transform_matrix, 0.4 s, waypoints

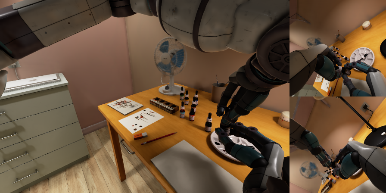R 669 -125 144, 35 94 0, 94 -35 0, 19, tips 21 37 153, 33 76 155, 9 76 154. L 668 -113 194, -5 31 -95, -83 -54 -14, 12, tips 22 -40 154, 35 -76 156, 9 -68 153. Base. Camera 306 -256 410, 50 77 -40, 82 -57 -7
right matrix: -0.003 0.938 0.348 0.669 0.000 -0.348 0.938 -0.125 1.000 0.003 0.001 0.144; gripper: 0.019; thumb: 0.021 0.037 0.153; index: 0.033 0.076 0.155; middle: 0.009 0.076 0.154
left matrix: 0.556 -0.830 -0.047 0.668 -0.780 -0.541 0.314 -0.113 -0.286 -0.138 -0.948 0.194; gripper: 0.012; thumb: 0.022 -0.040 0.154; index: 0.035 -0.076 0.156; middle: 0.009 -0.068 0.153
base: 0.000 0.000 0.000

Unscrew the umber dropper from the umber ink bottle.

right matrix: -0.003 0.938 0.348 0.670 0.001 -0.348 0.938 -0.125 1.000 0.003 0.000 0.144; gripper: 0.004; thumb: 0.025 0.069 0.142; index: 0.031 0.060 0.149; middle: 0.008 0.061 0.148
left matrix: 0.363 -0.932 0.017 0.669 -0.904 -0.348 0.249 -0.113 -0.226 -0.106 -0.968 0.197; gripper: 0.032; thumb: 0.022 -0.031 0.154; index: 0.034 -0.085 0.154; middle: 0.009 -0.083 0.155
